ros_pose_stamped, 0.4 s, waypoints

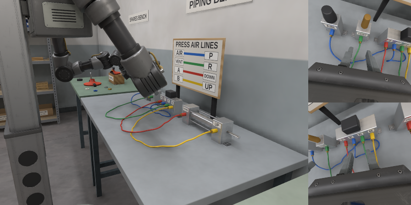R 485 2 141, 59 13 -79, -5 -98 -20, 36. L 505 216 141, 62 -5 -78, -9 -100 0, 36. Base. Camera -84 -938 394, 50 82 -28, 86 -52 1
right_pose: {position: {x: 0.4853, y: 0.0020, z: 0.1411}, orientation: {x: -0.946, y: 0.057, z: -0.307, w: 0.090}}
right_gripper: {position: 0.0356}
left_pose: {position: {x: 0.5049, y: 0.2162, z: 0.1410}, orientation: {x: 0.942, y: -0.042, z: 0.332, w: 0.013}}
left_gripper: {position: 0.0365}
base: {forward: 0.0000, left: 0.0000, turn_left: 0.000}

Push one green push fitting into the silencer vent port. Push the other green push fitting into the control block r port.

finished: true
